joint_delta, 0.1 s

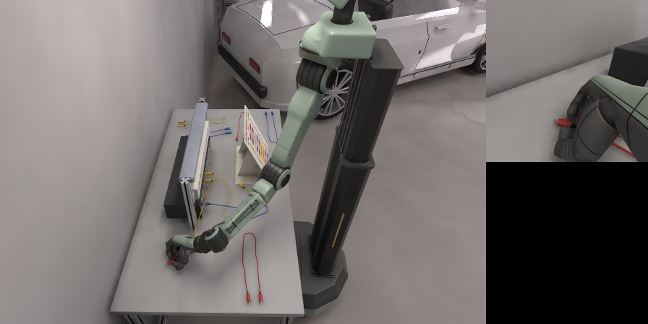R joints -52 24 58 -49 -65 129, 597 423 827, 44 37 -82, 65 -76 1, 11, tips 22 34 129, 24 77 129, 8 52 90, -13 48 80. Torso joints 730. Base. Camera 241 1040 1977, 7 -73 -68, -100 -9 -1

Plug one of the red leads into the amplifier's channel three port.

R502505479501510509499t500502500i500501502m500500500r500500500
